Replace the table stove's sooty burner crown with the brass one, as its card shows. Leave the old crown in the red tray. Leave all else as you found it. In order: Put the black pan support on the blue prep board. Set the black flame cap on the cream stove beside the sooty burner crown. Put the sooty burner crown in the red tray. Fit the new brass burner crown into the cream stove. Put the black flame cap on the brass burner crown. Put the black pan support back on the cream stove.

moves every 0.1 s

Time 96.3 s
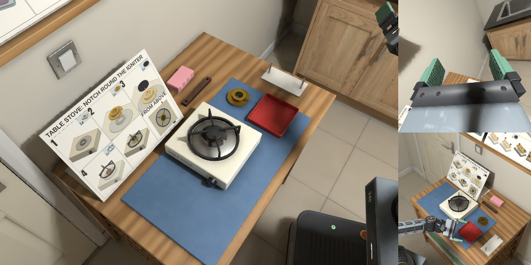C557 R626629421506506600592539492094e670608303

R500500500500500500460
R492505497499499499460
R480513491498498498460
R469521487496498497500
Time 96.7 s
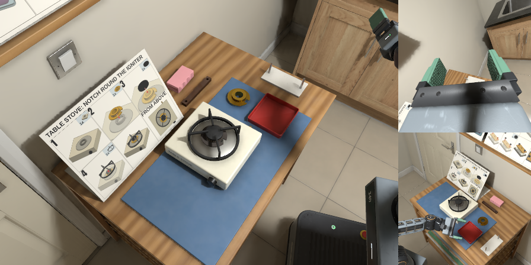C557 R621633418504509600593537493083e670608304

R461526483495497496460
R457529482495496496460
R457529482495496496465
R456529481494496495500
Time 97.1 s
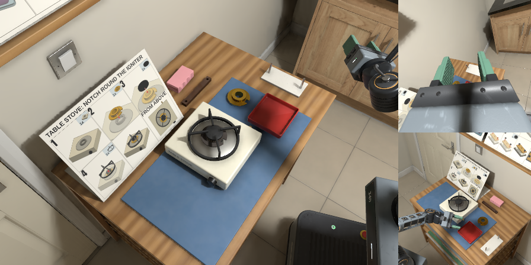C557 R602645410500516599595530495047e666606313

R456529481494496495500
R456530481495496496500
R457530481495496496500
R457529481494496496500
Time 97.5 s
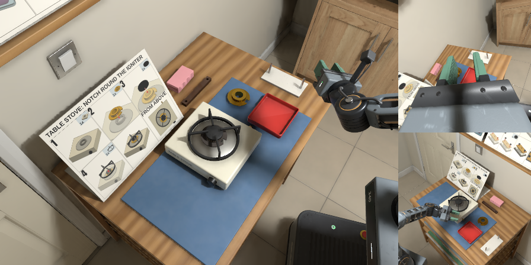C557 R583658401496524597597523498034e654606321

R457529481494495496500
R457530482495495495500
R457529482495496495500
R457529481494496496500
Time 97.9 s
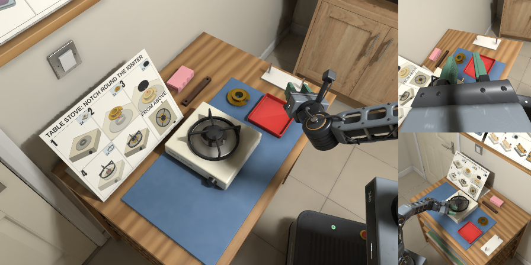C557 R564671392492533594599516503034e638609326

R457529480494496496500
R457529481495496496500
R456530481495495496500
R457529481494495496500
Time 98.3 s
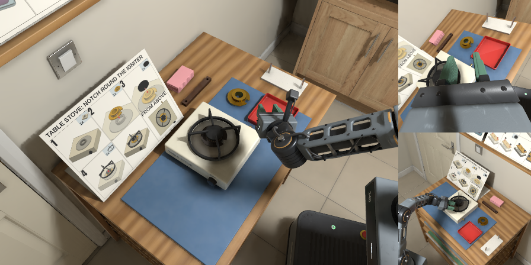C557 R545684383489541591599510508034e621616327

R458529481494496496500
R458529481494496496500
R457529481494495495500
R459528482494494495500
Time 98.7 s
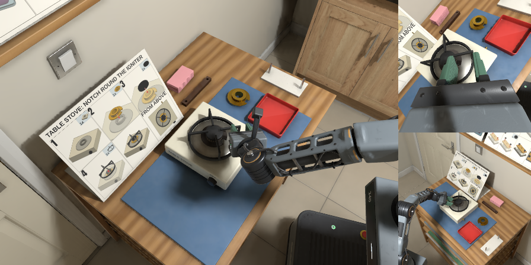C557 R526697374487550586599503513034e606627325

R462528483494495496500
R468527486496497497500
R475524490
R485517494499499500500
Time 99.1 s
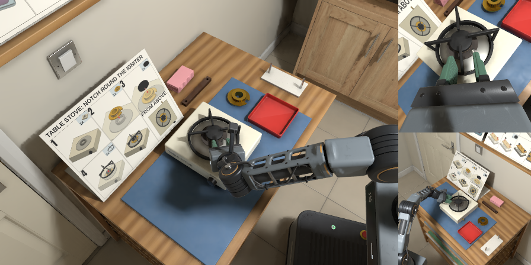C557 R513708368487554583599500516034e595640324

hold
hold
hold
R499500501
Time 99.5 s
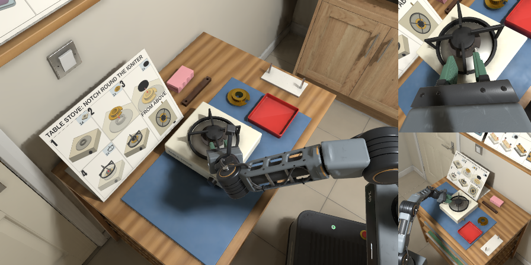C557 R513709368486555583599500517034e593641324

hold
R500501501
R499508506
R498513510
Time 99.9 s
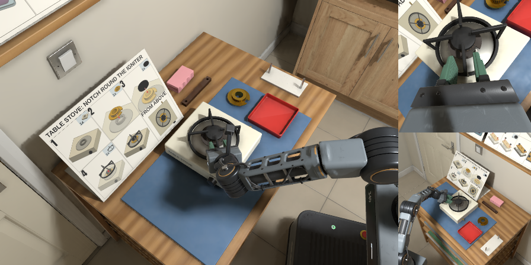C557 R512711370486555583599500517034e593642324

R498514511
R499511508
R500506504
hold
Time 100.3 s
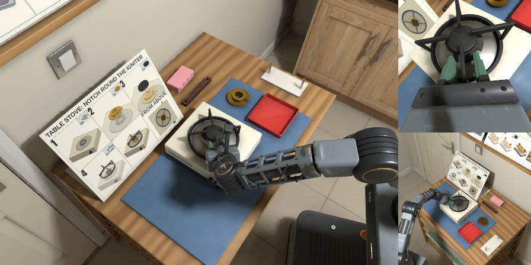C557 R512715373486555583599500517034e591645326

hold
R500499500500500500466
hold
hold
hold
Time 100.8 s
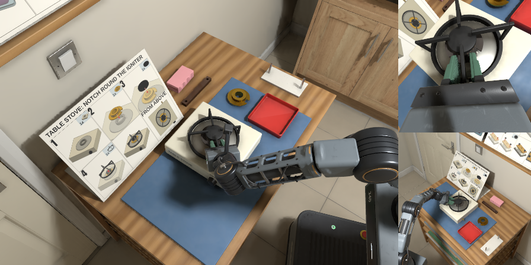C557 R512715373486555583599500517018e591645326

hold
hold
hold
hold
R500499500
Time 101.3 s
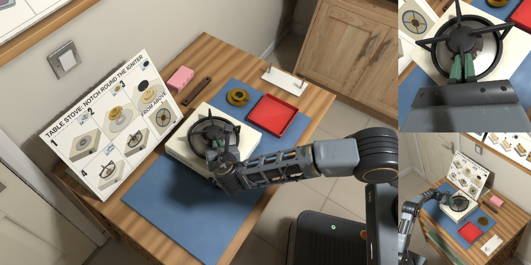C557 R512715373486555583599500517006e591645326

R500494500
R500487500
R500478500
R500474500
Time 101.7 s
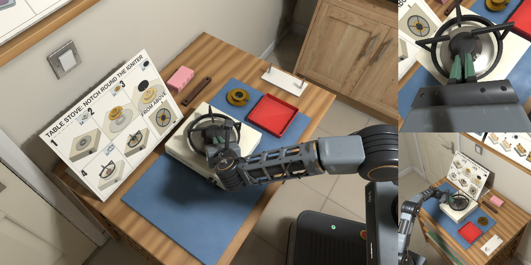C557 R512709373486555582599500517006e593643326

R499476500502500501500
R500481500
R500489500
hold
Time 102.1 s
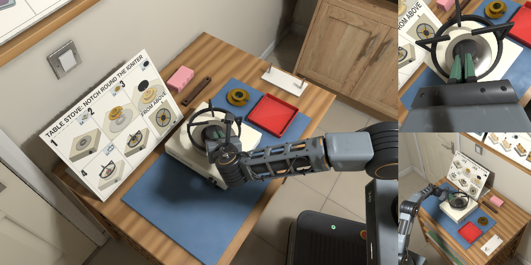C557 R511703373486555582599500517006e595640326

hold
hold
R493499487501494500500
R484499475501488500500
R480498467501485500500
